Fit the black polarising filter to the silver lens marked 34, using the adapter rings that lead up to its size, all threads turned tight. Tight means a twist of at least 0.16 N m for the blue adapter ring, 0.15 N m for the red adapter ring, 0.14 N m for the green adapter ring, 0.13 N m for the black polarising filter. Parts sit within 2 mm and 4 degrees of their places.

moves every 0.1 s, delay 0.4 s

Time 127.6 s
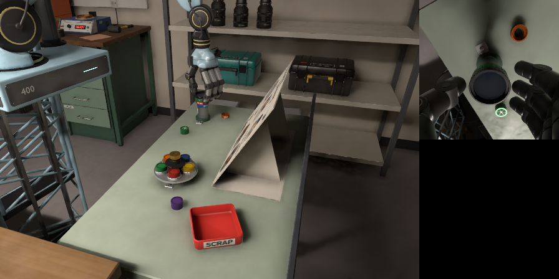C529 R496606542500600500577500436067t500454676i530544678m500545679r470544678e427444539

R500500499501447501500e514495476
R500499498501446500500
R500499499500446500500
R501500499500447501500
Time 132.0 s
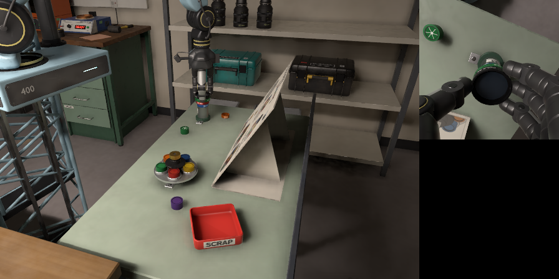C529 R496606540500600500511500599053t500464675i530527676m500540678r470527676e444439510

R500500502500554500500
R501500502499553499500
R501500501499553499500
R501499501499553500500
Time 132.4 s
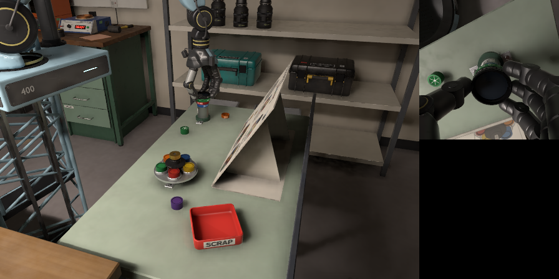C529 R496606541500600500579500561053t500464675i530527676m500540678r470527676e438439521

R501500501500553500500
R501500501500551499500e485510526
R502499500499550499500
R502500500499549500500
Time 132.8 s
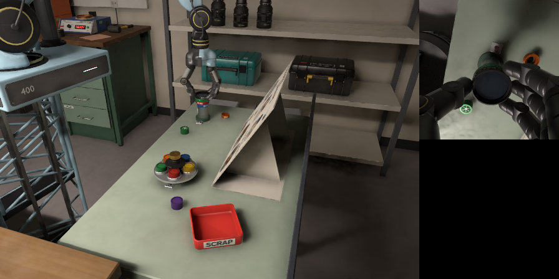C529 R495606542500600500599500484053t500465675i530527676m500540678r470527676e431441532

R502500500500548500500
R501499499500548499500e486513523
R501499499500548499500
R501500499499547500500
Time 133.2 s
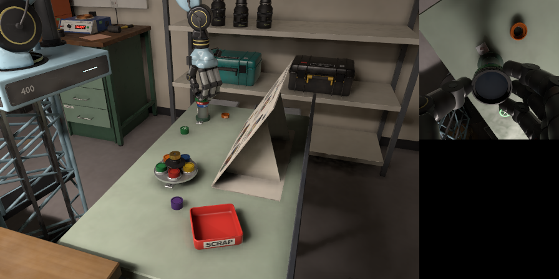C529 R496606542500600500550500414053t500465675i530527676m500540679r470527676e424447545

R501499498500546500500
R501499498500546499500e487516520
R500499498499545499500
R499500499499545500500
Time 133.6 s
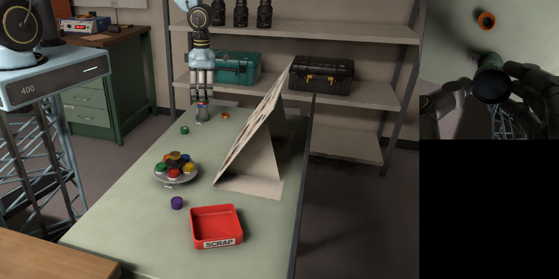C529 R496606543500600500489500401053t500465675i530527676m500541679r470527676e419451552

R499500499500546500500i500499500r500492498
R499500500500543500500e490516516
R498500500500537500500i500501501m500478496
R498500502500527500500t500519495i500499500m500479495
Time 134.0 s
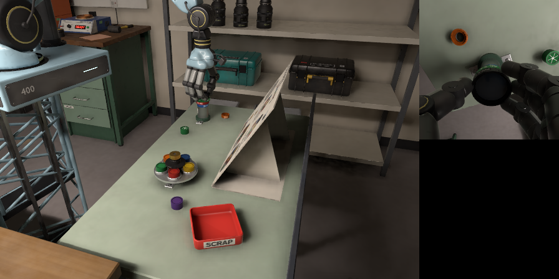C529 R497606542500600500428500430053t500465675i530525676m500541679r470529677e414458560

R499500501500514500500
hold
hold
R499500502501503500500t500515496m500484497r500493498
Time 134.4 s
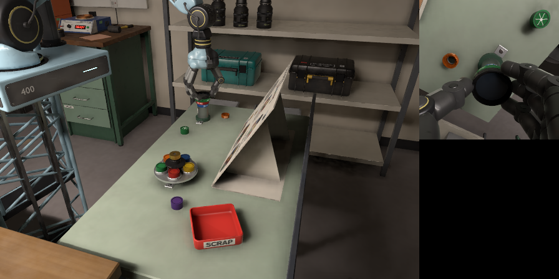C529 R497606541500600500401500485052t500466675i530524676m500541679r470529677e411464567

R499500502501504500500t500506499m500494499r500497499
R499500503500504500500t500499500m500501500r500501500
R499499503i500501500
Rt500499500i500502500
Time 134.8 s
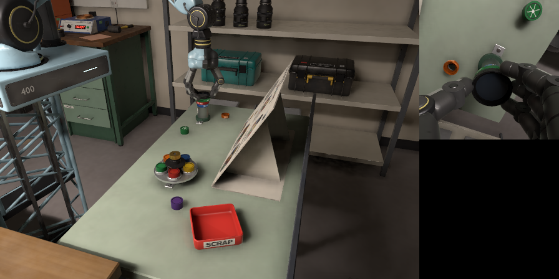C529 R497606541500600499400500495052t500465675i530523675m500541679r470530677e410465568

R499499503501500501500m500501500r500501500
R499496503501498501500t500498500i500504500m500502500r500502500e498499501
R499493502500496500500t500494500i500511501m500506500r500508501e496497500
R499489501500495500500t500489500i500519502m500508500r500512501
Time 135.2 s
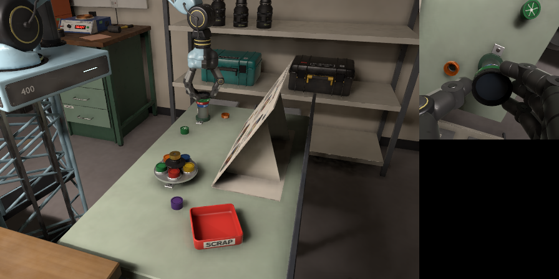C529 R497606541500600499400500499056t500463675i530523675m500542679r470531677e410465568

R499484500500495500500t500487500i500524502m500510499r500514501e498483489
R500480499500495500500t500487500i500519501m500510499r500514500e499476483
R500475500500495500500t500488500i500514500m500511499r500513500e496477484
R501471500500496500500t500488500i500510500m500511500r500512500
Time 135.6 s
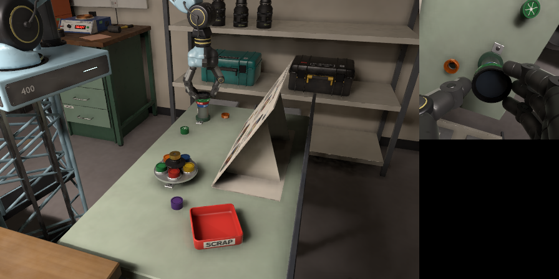C529 R497604542500600500400500496060t500461676i530528676m500545679r470534677e409464568

R503468502500496500500t500490500i500509500m500509500r500510500
R506466503500495501500m500505500r500507500e495477481
R508466503500495501500t500496500m500501500e498476478
R510467503500496500500m500499500e497483485
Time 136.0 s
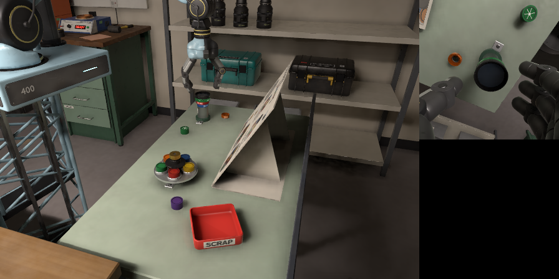C529 R497596542500600500401500489085t500448676i530552678m500556678r470550678e408456562

R510469505499496500500m500498500e496489492
R510473506499496500500m500497500e497493494
R510477504500496500500m500497500e499495495
R508481503500495500500
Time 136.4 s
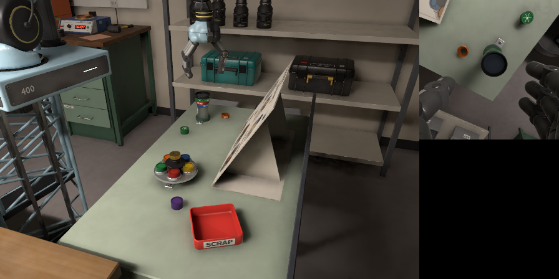C529 R499581543500600500402500482103t500438676i530560678m500564678r470560678e405446554

R506484503500496500500
R505489502500497500500
R504492502
R502496501500499500500
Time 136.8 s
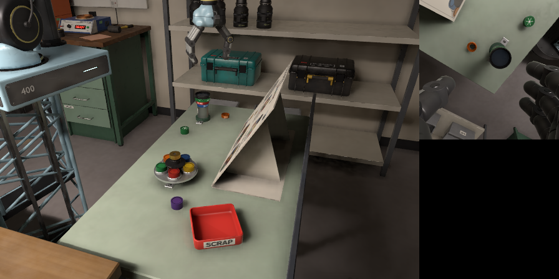C529 R504569545500600500403500476101t500438676i530560678m500562678r470560678e403442551

hold
hold
hold
hold
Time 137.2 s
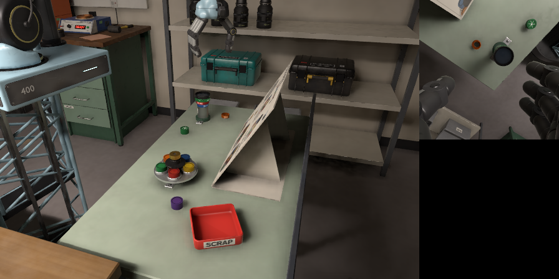C529 R506564546500600500404500471100t500438676i530560678m500561678r470560678e403441550

hold
hold
hold
hold
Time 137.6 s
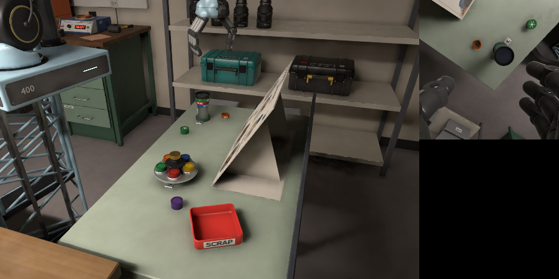C529 R506563546500600500404500471100t500438676i530560678m500561678r470560678e403441550

hold
hold
hold
hold
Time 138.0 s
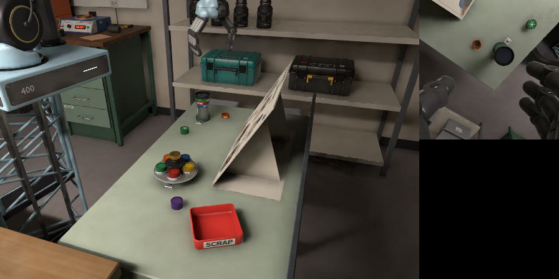C529 R506563546500600500404500471100t500438676i530560678m500561678r470560678e403441550

done
